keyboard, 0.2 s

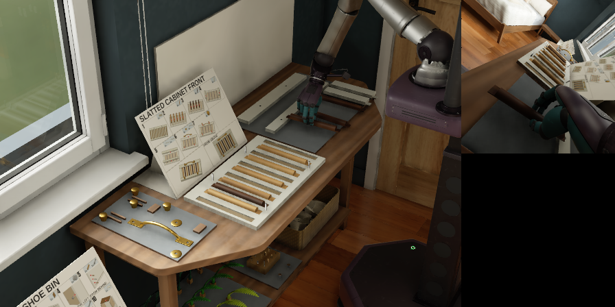R 287 1331 2236, -2 100 -3, -50 -3 -87, 16, tips 15 31 124, 24 61 125, 6 62 125, -10 41 61, -21 40 55. Base. Camera 1382, -1 55 83, 100 1 0

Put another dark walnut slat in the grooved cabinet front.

> a21 r8 s33 e1 x15 ring 0 0 -1 little -1 0 -1
